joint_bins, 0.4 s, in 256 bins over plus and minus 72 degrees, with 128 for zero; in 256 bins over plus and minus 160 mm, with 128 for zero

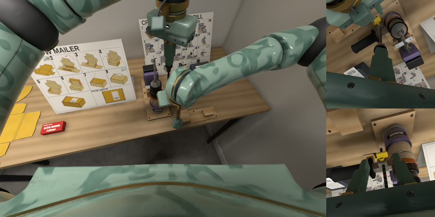R joints 97 21 -105 129 86 -97 130, 380 -33 163, 43 9 -90, -21 98 0, 42. L joints 100 6 -77 86 143 -131 96, 431 -24 314, 0 0 -100, 54 84 0, 0. Torso joints 394. Base. Camera 115 -1 555, 51 -1 -86, -1 -100 0

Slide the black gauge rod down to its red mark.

128 128 128 128 128 128 128 97 123 128 129 130 123 127 129 1 128 128 128 128
